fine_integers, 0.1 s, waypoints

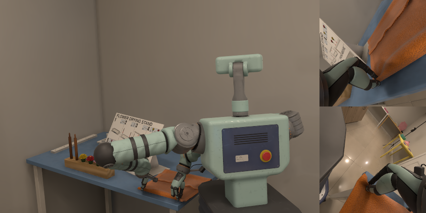R 183 227 14, 8 -7 -99, -54 84 -10, 0, tips 12 32 105, 14 44 106, 5 36 59. L 327 366 14, 19 18 -96, -90 42 -10, 0, tips 12 -29 105, 15 -43 105, 6 -36 58. Base. Camera -1205 565 746, 96 -18 -21, -19 -98 -2
18278,22733,1381,-8669,29554,-1344,0,1202,3194,10481,1385,4367,10562,547,3628,5859,32734,36632,1409,-15578,24207,702,0,1151,-2902,10493,1454,-4280,10532,571,-3647,5764,0,0,0

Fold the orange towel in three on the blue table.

19310,21774,3870,-8766,29427,-1386,0,1509,5290,9585,1857,2131,9405,548,3630,5433,33666,35830,3753,-15539,24262,476,18,1401,-4606,9842,1706,-2681,9833,571,-3648,5404,50,-22,10
